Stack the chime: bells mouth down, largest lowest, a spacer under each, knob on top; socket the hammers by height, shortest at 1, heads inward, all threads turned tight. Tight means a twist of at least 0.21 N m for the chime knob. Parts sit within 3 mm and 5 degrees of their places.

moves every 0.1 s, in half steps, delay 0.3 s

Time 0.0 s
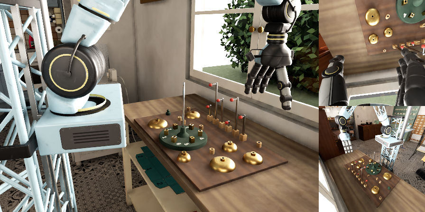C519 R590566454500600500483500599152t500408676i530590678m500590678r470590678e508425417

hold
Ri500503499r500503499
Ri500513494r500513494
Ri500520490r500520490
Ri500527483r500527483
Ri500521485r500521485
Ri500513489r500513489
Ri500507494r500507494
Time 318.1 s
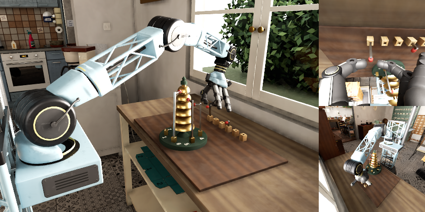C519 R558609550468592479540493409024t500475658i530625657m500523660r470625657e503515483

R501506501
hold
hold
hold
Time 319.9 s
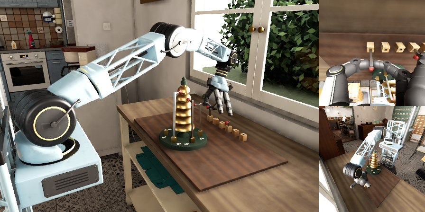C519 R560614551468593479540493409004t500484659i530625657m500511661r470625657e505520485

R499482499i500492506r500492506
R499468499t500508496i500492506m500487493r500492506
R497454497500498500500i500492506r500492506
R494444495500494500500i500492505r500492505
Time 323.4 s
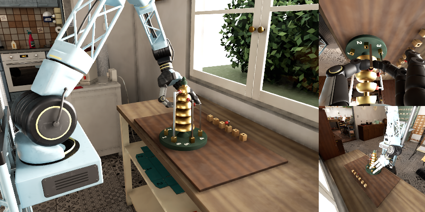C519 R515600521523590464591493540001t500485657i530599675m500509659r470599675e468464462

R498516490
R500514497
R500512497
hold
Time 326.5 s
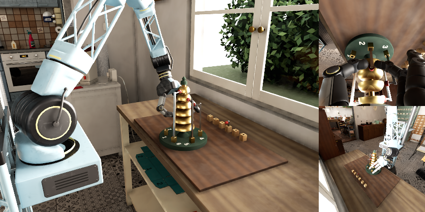C519 R514609516524590464591492540022t500475658i530609669m500520659r470609669e469465464

R500494500i500508493r500508493
R500480503501502501500
R500462506501508501500r500502498
R503446508501522501500i500501499
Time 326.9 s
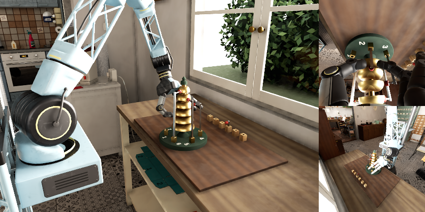C519 R514608516524590464591492540024t500475657i530622659m500523660r470622659e469465463

R509440514503538503500e505496486
R528446517504554501500r500501500e521510495
R549458518504564501500i500501500
R570474516501570501500
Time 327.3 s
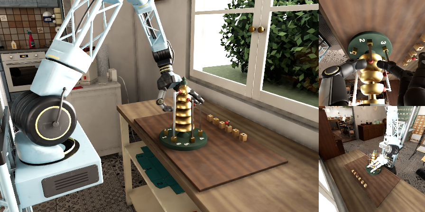C519 R514599518518591463596492527024t500475658i530624657m500523660r470624657e468463461

R584490515500572503500
R598510503499572501500
R603530492500572500500
R607544479501572499500
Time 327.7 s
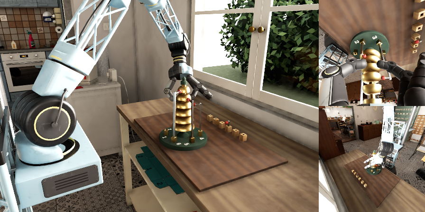C519 R526593521499592460598493481024t500475658i530625657m500523660r470625657e476470464

R609552470501570499500
R608554466503568497500e580566490
R605556466503566497500
R585544470503556497500
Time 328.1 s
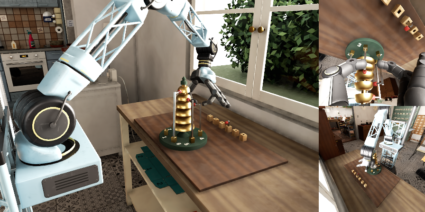C519 R547600519480592466576493436024t500475658i530625657m500523660r470625657e491483467

R563534479501540499500
R534518490501522499500
R520510494501512499500
R507504498
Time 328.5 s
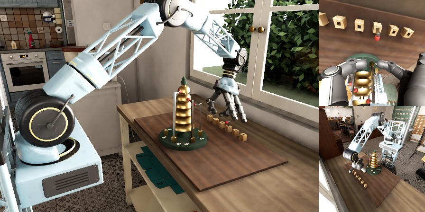C519 R564609513469592477546493411024t500475658i530625657m500523660r470625657e504495464

R503502500501502499500
hold
hold
hold
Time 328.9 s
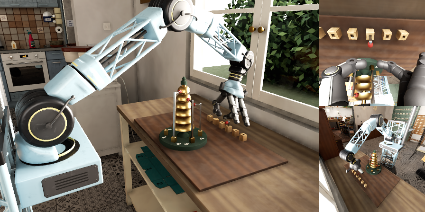C519 R567611513468592479540493409024t500475658i530625657m500523660r470625657e506497464

R509504502
R519510509
R530522514
R535532518
R533538514
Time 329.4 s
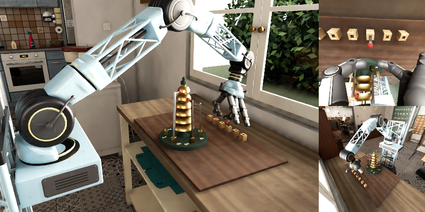C519 R568611513468593479540493409024t500475658i530625657m500523660r470625657e507499464

R525540512
R516532506
R507522504
R504510501
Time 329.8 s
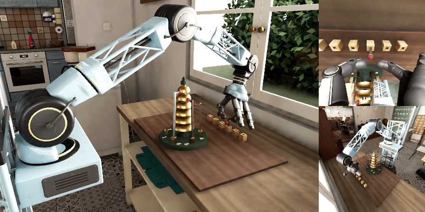C519 R574618516468592479540493409024t500475658i530625657m500523660r470625657e511509467

R501506501
hold
hold
hold
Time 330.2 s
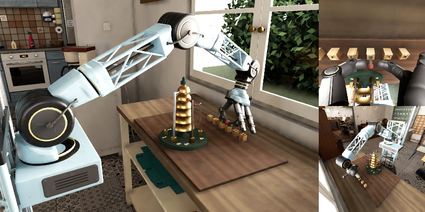C519 R576622517468593479540493409024t500475658i530625657m500523660r470625657e512512468

R500500500t500502500m500499500
R500502500t500505500m500495500
hold
Rt500504500m500495500
Rt500503500m500495500
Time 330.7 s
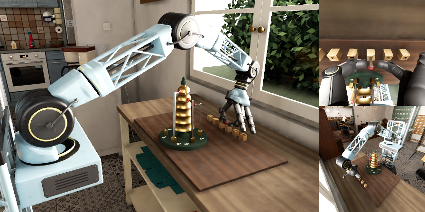C519 R576622517468593479540493409021t500477658i530625657m500521660r470625657e513512468

Rt500503500m500495500
Rt500503500m500495500
Rt500504500m500495500
Rt500504500m500495500
